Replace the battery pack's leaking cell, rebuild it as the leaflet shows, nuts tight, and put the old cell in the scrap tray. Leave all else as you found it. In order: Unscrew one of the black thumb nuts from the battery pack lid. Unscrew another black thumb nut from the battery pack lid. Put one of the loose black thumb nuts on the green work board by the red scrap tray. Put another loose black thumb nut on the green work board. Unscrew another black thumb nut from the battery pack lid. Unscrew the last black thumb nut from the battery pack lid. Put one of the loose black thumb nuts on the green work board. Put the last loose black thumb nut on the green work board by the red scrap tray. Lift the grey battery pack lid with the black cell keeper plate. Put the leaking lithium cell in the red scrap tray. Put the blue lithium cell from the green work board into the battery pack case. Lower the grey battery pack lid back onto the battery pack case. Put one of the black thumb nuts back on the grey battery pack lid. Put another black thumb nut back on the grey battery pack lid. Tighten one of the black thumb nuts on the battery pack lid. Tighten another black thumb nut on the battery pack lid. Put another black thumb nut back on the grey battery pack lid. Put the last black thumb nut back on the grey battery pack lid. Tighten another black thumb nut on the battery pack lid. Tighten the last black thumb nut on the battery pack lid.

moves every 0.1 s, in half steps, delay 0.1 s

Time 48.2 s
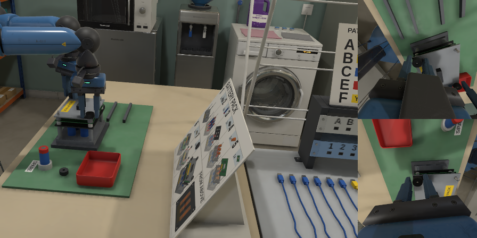C526 R440627501500600500400500501031e363559481 L417627536500600500579500439031e343570567

R499498498500608500500 L498500501500608500500
R500500500500608500500 L500500500500608500500
R500500500500608500500 L500498500500608500500
R500500500502608499500 L500498500500608500500
R500500500502608499500 L500500500500608500500
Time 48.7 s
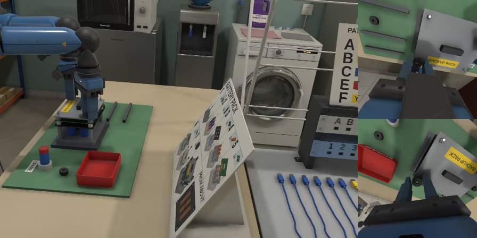C526 R440627501500600499449501586031e363559481 L417627536500600500489500401031e343570567

R498500501500608500500 L499500498500608500500
R500498500500608500500 L499498498500608500500
R500498500500608500500 L498500501500608500500
R500498500500608500500 L500500500500608500500
R498500501500608500500 L500500500500608500500
